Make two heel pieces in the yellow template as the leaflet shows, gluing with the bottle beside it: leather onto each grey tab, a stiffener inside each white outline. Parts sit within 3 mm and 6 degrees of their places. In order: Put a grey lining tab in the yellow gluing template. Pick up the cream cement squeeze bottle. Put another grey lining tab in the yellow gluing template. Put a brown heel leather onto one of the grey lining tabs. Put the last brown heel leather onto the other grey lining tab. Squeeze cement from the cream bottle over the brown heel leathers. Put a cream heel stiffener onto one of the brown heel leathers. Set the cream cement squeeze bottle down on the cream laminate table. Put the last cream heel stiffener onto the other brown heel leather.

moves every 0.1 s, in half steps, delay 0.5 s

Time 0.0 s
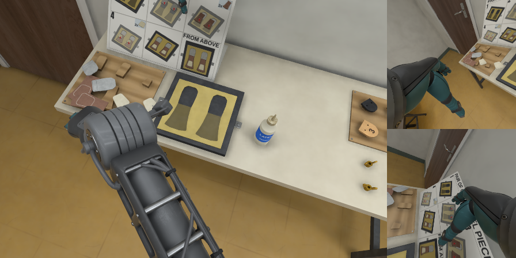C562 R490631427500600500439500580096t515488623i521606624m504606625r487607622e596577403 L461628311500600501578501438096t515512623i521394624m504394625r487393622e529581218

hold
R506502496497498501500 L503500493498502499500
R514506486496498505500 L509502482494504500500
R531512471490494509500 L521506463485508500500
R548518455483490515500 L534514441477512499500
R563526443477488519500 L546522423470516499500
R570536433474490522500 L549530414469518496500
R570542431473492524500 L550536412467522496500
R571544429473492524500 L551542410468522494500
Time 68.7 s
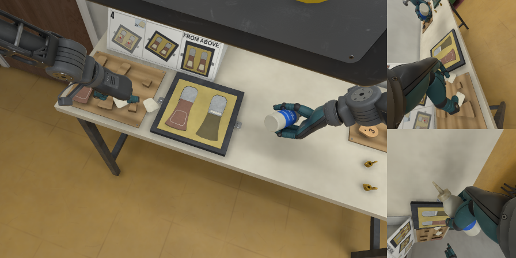C562 R566664353418524552496588453012t516532623i521558623m504560623r488563621e632562286 L448669364485594530401484501036t515488612i515418613m506457574r490460566e385543339

L451528547462516502500e525526566
L453532552462516509500
L454534555461514510500
L458536557462512515500
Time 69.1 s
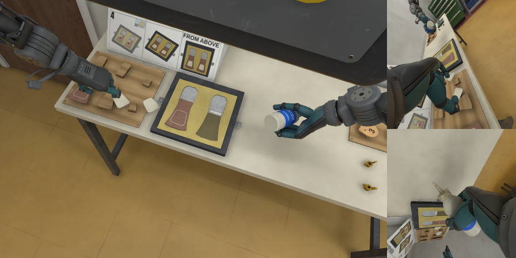C562 R566664353418524552496588453012t516532623i521558623m504560623r488563621e632562286 L438671370501599515402499518036t515488612i515418613m506457574r490460566e383540362

L461536555464510516500
L465536555467510517500
L472532543473508513500
L484526528483506510500
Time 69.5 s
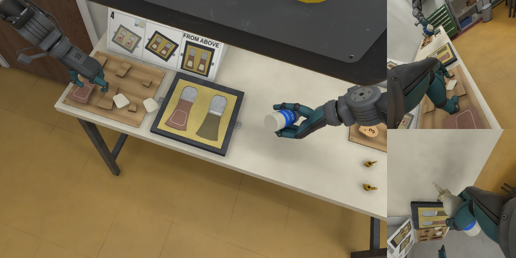C562 R566664353418524552496588453012t516532623i521558623m504560623r488563621e632562286 L428677379500600490404503529036t515488612i515418613m506457574r490460566e389547374

L494520510491504505500
L499514504
L500508500
hold
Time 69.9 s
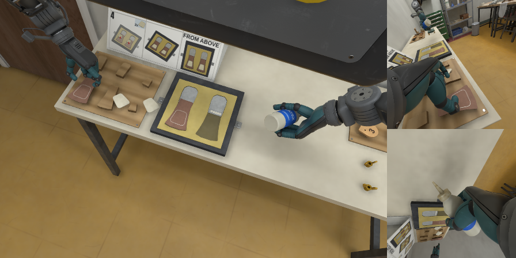C562 R566664353418524552496588453012t516532623i521558623m504560623r488563621e632562286 L419684389489594467406501535036t515488612i515418613m506457574r490460566e402561382

hold
hold
hold
L500504500
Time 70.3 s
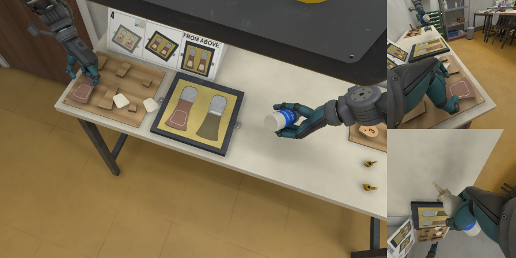C562 R566664353418524552496588453012t516532623i521558623m504560623r488563621e632562286 L417687392485591462407500537036t515488612i515418613m506457574r490460566e408566383

L500506500
L503512499
L503516499
L503524499
L500526500
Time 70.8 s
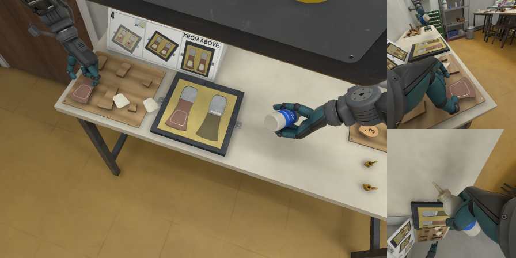C562 R566664353418524552496588453012t516532623i521558623m504560623r488563621e632562286 L417687391485591462407500537036t515488612i515418613m506457574r490460566e408566383

L502526501
L502520501
L500514500
L500508500
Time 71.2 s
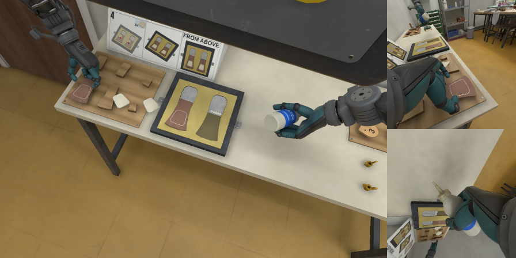C562 R566664353418524552496588453012t516532623i521558623m504560623r488563621e632562286 L417690391485591462407500537036t515488612i515418613m506457574r490460566e412569383

hold
L500502500
hold
hold
